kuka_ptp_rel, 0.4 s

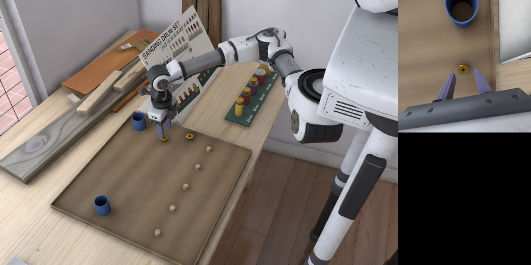R joints 58 90 -101 106 -93 80 44, 721 -51 56, -1 0 -100, 7 -100 0, 43. Torso joints 622. Base. Camera 195 713 952, 32 -63 -70, -89 -46 1

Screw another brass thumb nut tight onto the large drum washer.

PTP_REL {A1 -0.59, A2 -0.61, A3 -0.88, A4 -0.37, A5 -0.99, A6 -0.70, A7 -0.05}
